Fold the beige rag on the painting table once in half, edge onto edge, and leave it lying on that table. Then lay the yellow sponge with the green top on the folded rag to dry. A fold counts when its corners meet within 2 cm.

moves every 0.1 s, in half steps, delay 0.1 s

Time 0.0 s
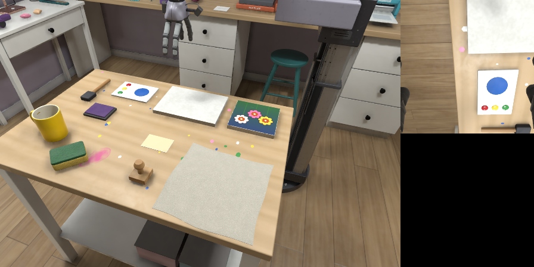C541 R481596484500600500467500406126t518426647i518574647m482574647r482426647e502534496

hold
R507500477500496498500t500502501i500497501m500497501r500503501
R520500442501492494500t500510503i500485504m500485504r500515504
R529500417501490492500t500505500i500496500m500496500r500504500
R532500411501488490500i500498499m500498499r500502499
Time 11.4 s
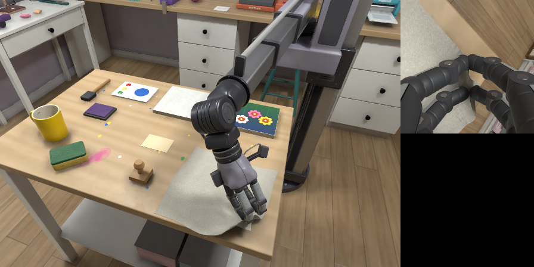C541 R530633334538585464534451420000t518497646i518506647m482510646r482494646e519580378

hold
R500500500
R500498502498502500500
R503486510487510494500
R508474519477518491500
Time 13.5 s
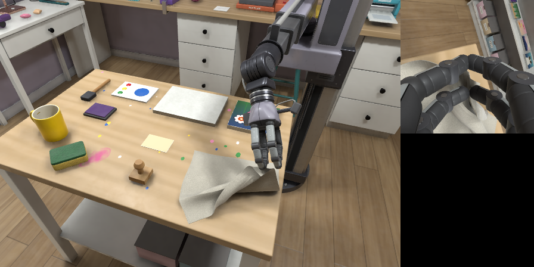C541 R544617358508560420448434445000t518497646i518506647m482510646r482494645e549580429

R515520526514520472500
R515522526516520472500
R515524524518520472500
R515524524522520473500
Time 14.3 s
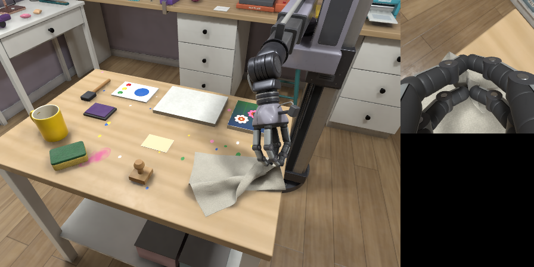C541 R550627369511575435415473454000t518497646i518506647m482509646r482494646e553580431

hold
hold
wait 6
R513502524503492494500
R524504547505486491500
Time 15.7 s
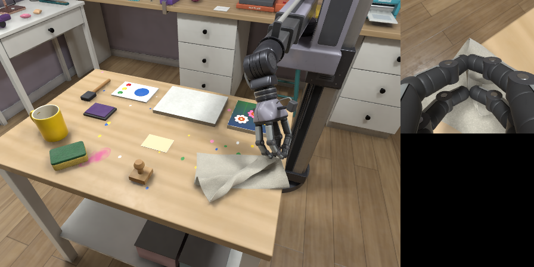C541 R555629379524579444419484443000t518497646i518506647m482509646r482494646e552581435

R509522509522492503500
hold
hold
hold
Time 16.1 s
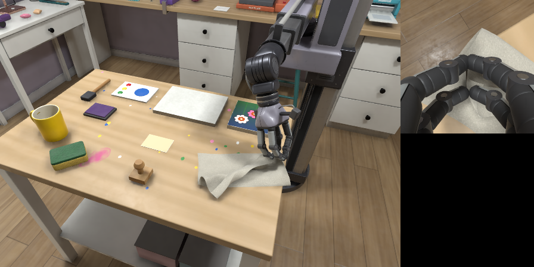C541 R557634382526586457423491437000t518497646i518506647m482509646r482494646e552581431

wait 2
R512500518500496500500
R524500533502494498500
R528504536508492499500
R521512527514490502500
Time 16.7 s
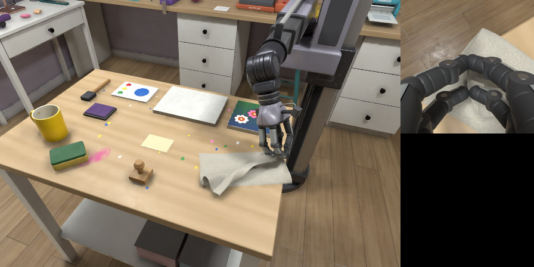C541 R559634385527586458424492435000t518497646i518506647m482509646r482494646e554581434

R516520520519490509500
R512520516521492511500
R507514507517496508500
R502506502508498503500
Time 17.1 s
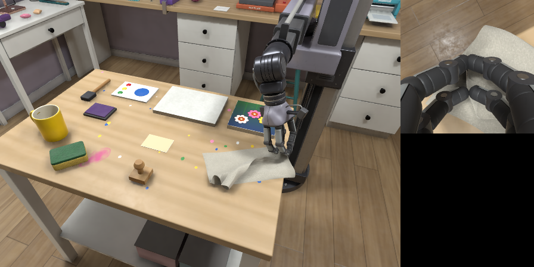C541 R563637390525592470429497430000t518497646i518506647m482509646r482494646e557581431

hold
hold
Rt500529480i500458467m500459471
R498500498t500522486i500466477m500467480r500532480
R498498498t500504496i500489493m500487494r500510494
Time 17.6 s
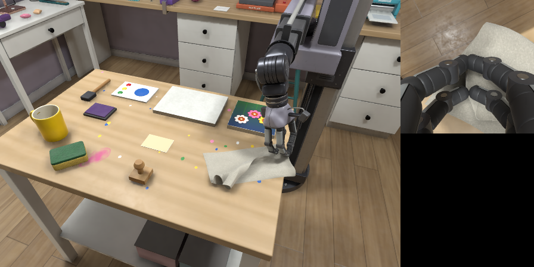C541 R563638391524593473430498429000t518497646i518506647m482509646r482494646e558581430

Rt500497500i500501499m500497500r500499500
R500498500498500500500t500491500i500508499m500505500r500492500
R498500500t500496500i500504500m500502500r500495501
Rt500492500i500508500m500508500r500491501
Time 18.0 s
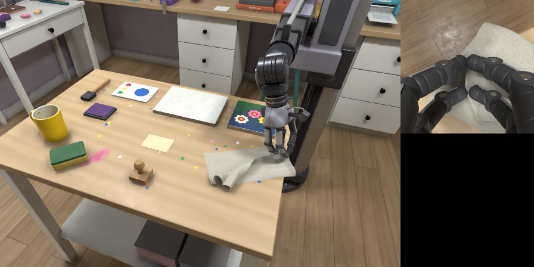C541 R563638390524593473430498429000t518492646i518508646m482509647r482492646e558580430

Rt500497500i500504500m500503500r500497500
R500500498498500498500t500492500i500508500m500507500r500493500
Rt500497500i500503500m500502500r500498500
R498500500t500493500i500508500m500507500r500493500
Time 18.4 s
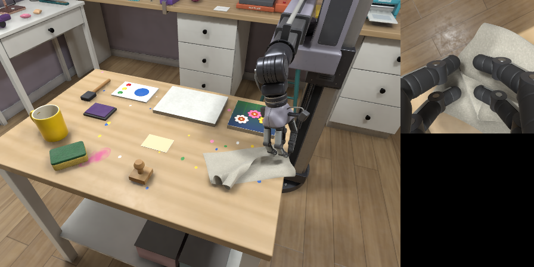C541 R563637390525593472430498429013t518485646i518515646m482515646r482485646e557580430

R498498500t500497500i500503500m500503500r500497500
Rt500493500i500508500m500508500r500492500
Rt500498500i500503500m500503500r500497500
R498500500t500493500i500508500m500508500r500493500
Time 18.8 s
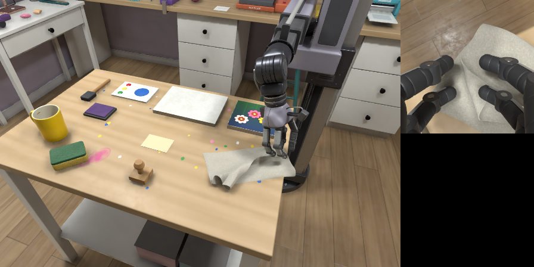C541 R562637390525593472430498429026t518479646i518521646m482520646r482479647e557580430

Rt500497500i500503500m500503500r500497500
R498500498498500498500t500492500i500508500m500508500r500493500
Rr500494500
hold
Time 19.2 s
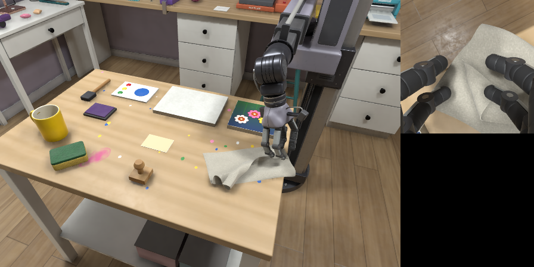C541 R562637390526592472430498429038t518473646i518527646m482527647r482473647e557580430

hold
hold
hold
R506498489
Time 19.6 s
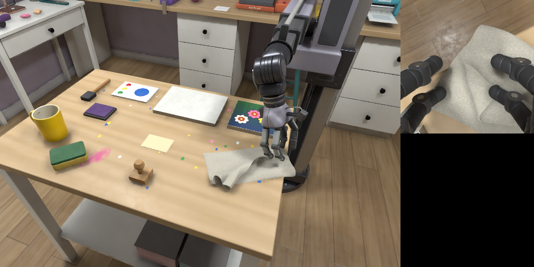C541 R562637390526592471430498429047t518468646i518532646m482531647r482468647e556581430

R511498477498500500500
R515504474504500502500
R517510478509500507500
R510508485507500507500
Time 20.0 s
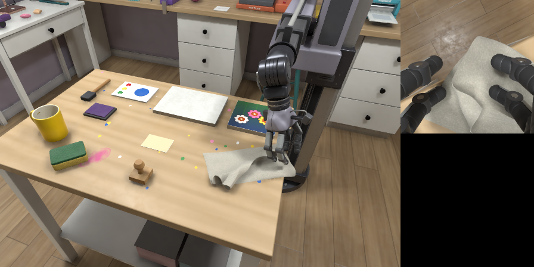C541 R564638386525593473430498429047t518468646i518532646m482531647r482468647e558580426

hold
hold
hold
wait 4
R502500514
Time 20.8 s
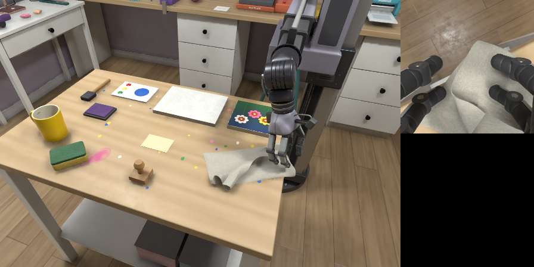C541 R565638384523594475430498429047t518468646i518532646m482531647r482468647e560581423

R503500527
R504498533
R504496529497500496500
R505492527491500491500
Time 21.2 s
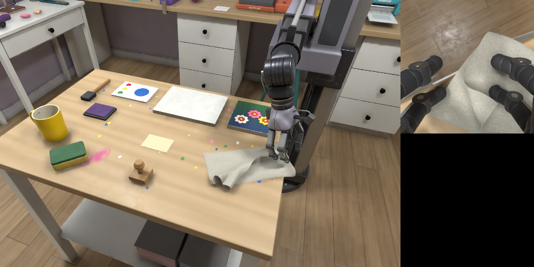C541 R566638389523594475430498429047t518468646i518532646m482531647r482468647e561580427

R503488527487500488500
R507484527487500488500
R511484528487500488500
R513490528
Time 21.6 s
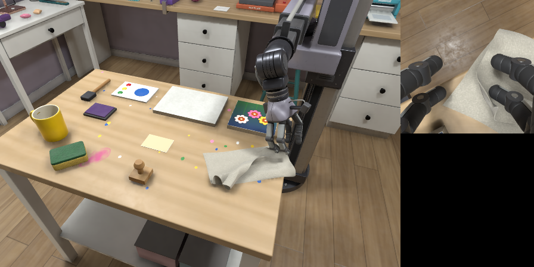C541 R567635395530589467430498429047t518468646i518532646m482531647r482468647e559581437

R516496530496500498500
R520500531502500502500
R520504529504500502500
R512504518
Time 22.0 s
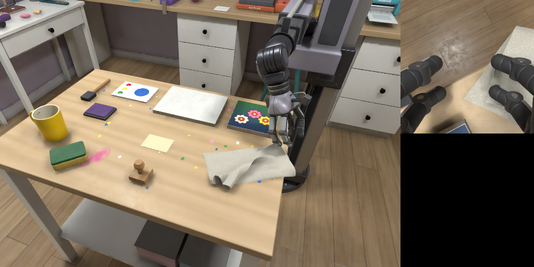C541 R571635401531588465430497429047t518468646i518532646m482531647r482468647e561580445

hold
hold
R500500500
R498498500498502500500i500499500m500499500r500501500
R489488493488508498500t500501500
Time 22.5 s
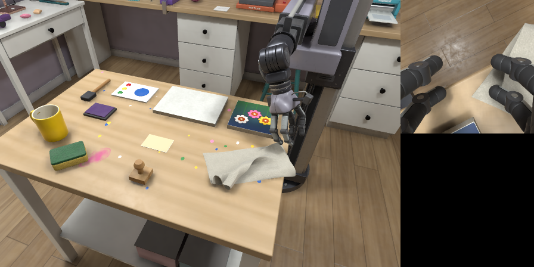C541 R572635403531589466429498429047t518468646i518532646m482531647r482468647e563581446

R478476485476516495500t500501500i500500501
R470470480470522496500t500504499i500495499m500494499r500506499
R469470478470524500500t500502500i500498500m500499500r500502500
R469474476473526505500t500503500i500495499m500495499r500505499
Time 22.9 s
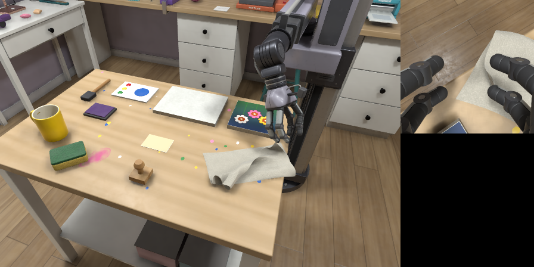C541 R567630399528581448421488439043t518471646i518529646m482528646r482471646e561580452

R467478472477528509500t500499500i500501500m500501500r500500501
R466484467482530514500t500500501i500500501r500499500
R464490465490534517500t500500501m500500501r500500501
R462494463496534518500t500504499i500494499m500494499r500506498
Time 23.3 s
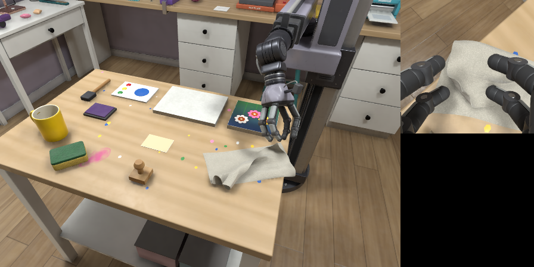C541 R559626392510574433412475459042t518471647i518529647m482528646r482472647e564581456

R461496461498534518500t500502500i500498500m500499501r500501500
R461496457500536516500
R461496457502536514500i500500501m500501500r500499500
R461498457502536512500i500501500r500499500
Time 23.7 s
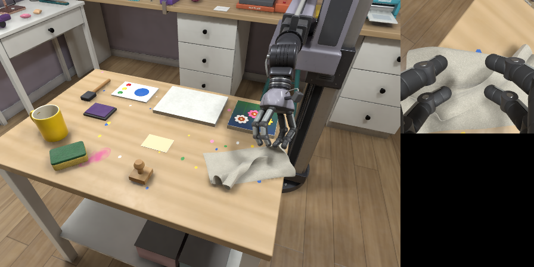C541 R551625384484573433409464483037t518473647i518526647m482526647r482474646e569581450

R459498456504536513500t500501500i500499500m500498500r500501500
R460500454506536513500m500500501
R461498455506536513500m500500501r500500501
R463498457509536511500t500501500r500501500
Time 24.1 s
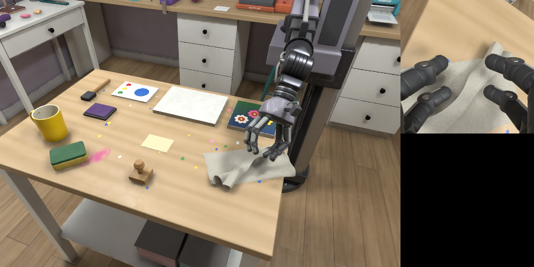C541 R542625375461572442411456504036t518474647i518526647m482526647r482474646e573581436

R463498459511536511500
R463498461511536511500
R464498463513536510500
R466500463515536508500
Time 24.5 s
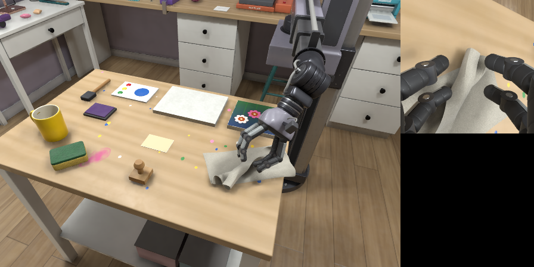C541 R533625367443572460418447523035t518475647i518525647m482526647r482475646e575581418

R468502466517534506500
R470504468518532502500
R472508470520532499500
R471514472521532493500
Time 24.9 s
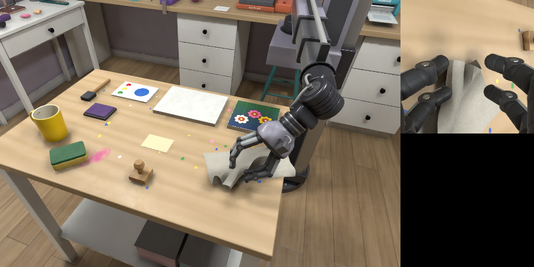C541 R526625360433573484427441535035t518475647i518525647m482526647r482475646e574581397

R469516472522532489500
R469516472520530486500
R473516476516528486500
R483510488509518489500
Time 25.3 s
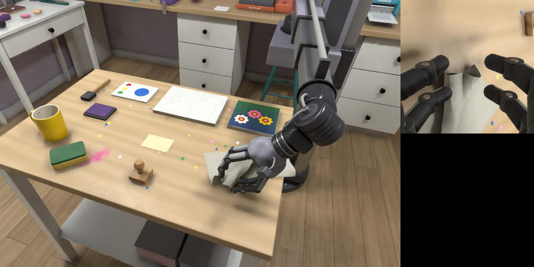C541 R520629355439578510431441542035t518475647i518525647m482526647r482475646e566581376

hold
hold
hold
R500500498
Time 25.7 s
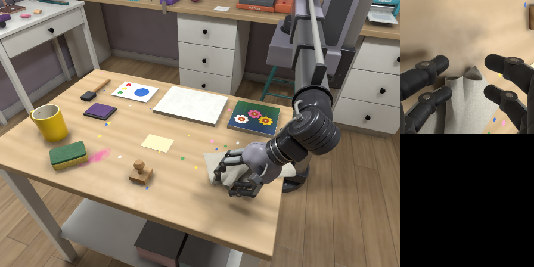C541 R519630355442580515432442544035t518475647i518525647m482526647r482475646e561581369

R500508498e500510500
R500522500e500522500
R500532500e500532500
R500528500e500528500
hold
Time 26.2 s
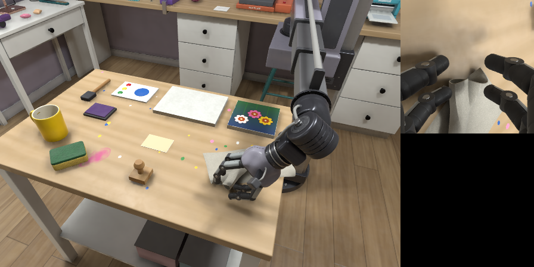C541 R519633354442580515432442544035t518475647i518525647m482526647r482475646e561584369

hold
hold
hold
R502506500501500496500t500502500i500499500m500498499
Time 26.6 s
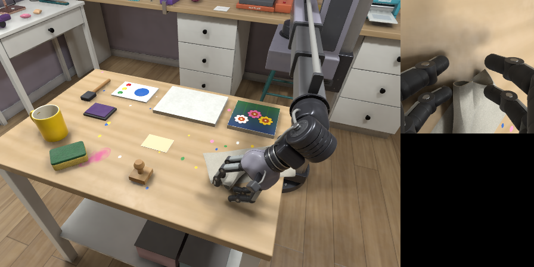C541 R519635354442580515432442544035t518475647i518525647m482526647r482475646e561586369

R504512501501500490500i500497500m500496499r500502500
R504514501502502488500t500506498i500491498m500490497r500508498
R502512500499502490500t500505500i500495500m500495500r500504500
R500510500499500492500t500505500i500495500m500496500r500504500
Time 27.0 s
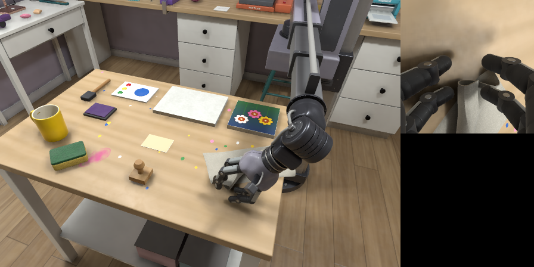C541 R520637354447584516428446545026t518479646i518521646m482520645r482479646e560586369

R500508502499500494500t500503501i500497501m500498501r500502501
R498506502t500504500i500496500m500497500r500503500
R496504503500500498500t500505500i500495500m500496500r500504500
R492502503500500498500t500505500i500495500m500496500r500504500
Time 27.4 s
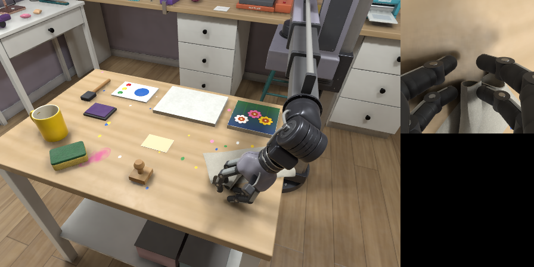C541 R520639355450585516427449545017t518484647i518516647m482517646r482482646e557586369

R491502505498500498500t500504500i500496500r500504500
R494500503498500498500i500497500m500496500r500504500
Rr500504500
Rt500503499i500495498m500496499r500504499
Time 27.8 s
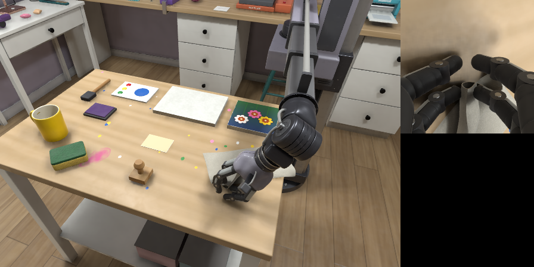C541 R518639356452586515426451545007t518488646i518512647m482513646r482486646e556586370

Rt500502500i500498500m500499500r500501500
Rt500504500i500496500m500496500r500504500
Rt500504501m500497501r500503501
Rt500504500i500496500m500496500r500504500
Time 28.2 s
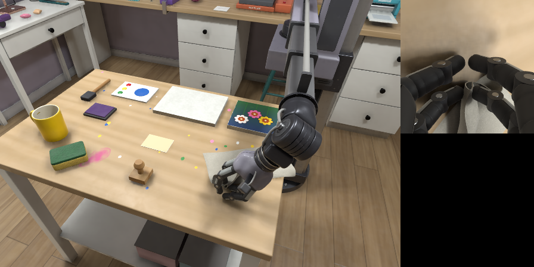C541 R518639355452586515426451545001t518491646i518509646m482510646r482489646e555586370

R500498500500500502500t500505500i500496500m500496500r500504500
R497490508498502512500t500505500i500495500m500495500r500505500
R494478513495504524500t500506500i500494500m500495500r500505500
R496470516490504529500i500493499m500493499r500507499
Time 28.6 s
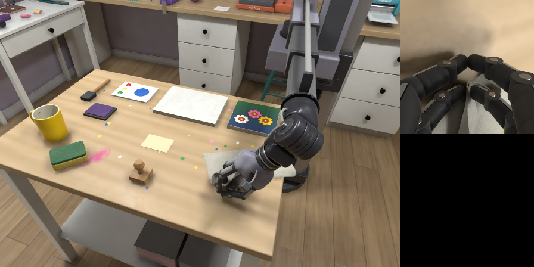C541 R518638356447584515429447546000t518495648i518507648m482508648r482491648e557586371

R500470512488502527500m500492499r500508499
R501478506492502517500t500506497i500493497m500494497r500506497
Rt500510495i500486494m500487494r500513494
R500498500500500502500t500514493i500480490m500481490r500519490
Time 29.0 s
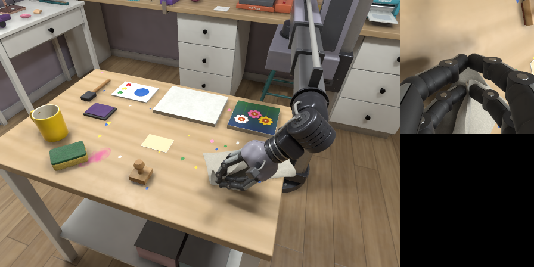C541 R517632358435576511439440551000t518496648i518507649m482508649r482491649e564586376

Rt500516492i500477488m500478489r500522489
hold
Rm500478489
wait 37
R498490502491502511500
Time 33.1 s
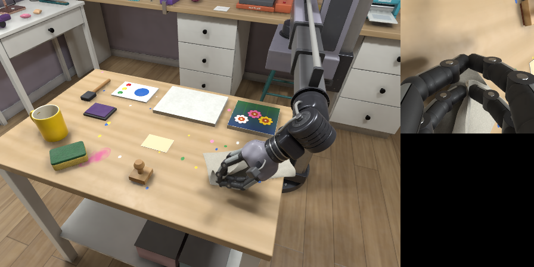C541 R517632358435575511439440551000t518496648i518507648m482508648r482492648e564586376

R497476506479504521500
R497470510471502522500
R496472512469502518500
R494474513468502516500
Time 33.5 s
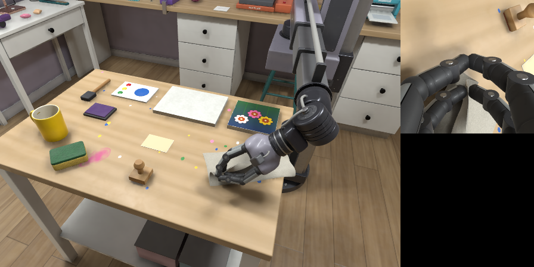C541 R516627359426568501447442561000t518496648i518507648m482508648r482492648e568586382

R494478515466500514500
R492482517465500508500
R490486517465500504500
R490490517464502497500
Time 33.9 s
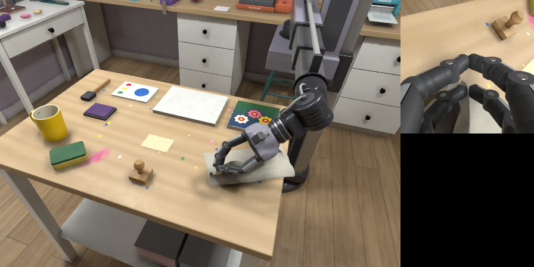C541 R515623362422560486452455575000t518496648i518507648m482508648r482492648e570586393

R489496521464502495500
R489498521467500492500
R487500525467500488500
R486502526468500484500
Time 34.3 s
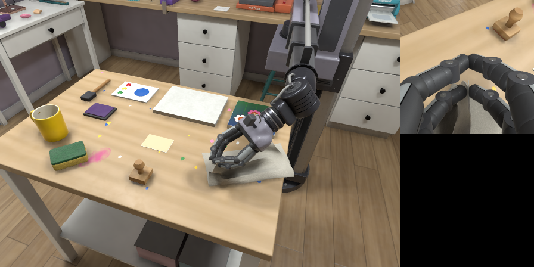C541 R513622366424558472451477584000t518496648i518507648m482508648r482492648e567586406

R486502528466500482500
R484504530468502482500
R484502532470504482500
R482504534474508481500
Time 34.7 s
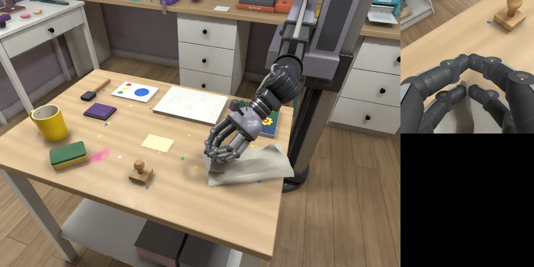C541 R510623371431560459451503587000t518496648i518507648m482508648r482492648e562586419

R479508538479512479500
R479520536492520481500
R482530530508524483500
R485534520520524486500
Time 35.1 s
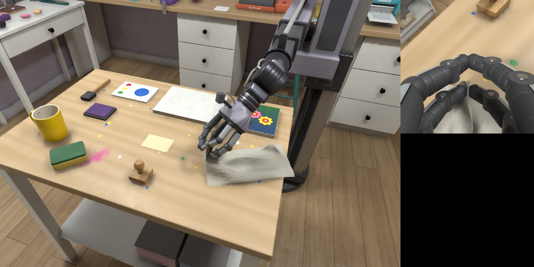C541 R506626379435565460462519591000t518497648i518507648m482508648r482492648e556586427

R488530515524520489500
R495520507517514492500
R500508502506506497500
hold
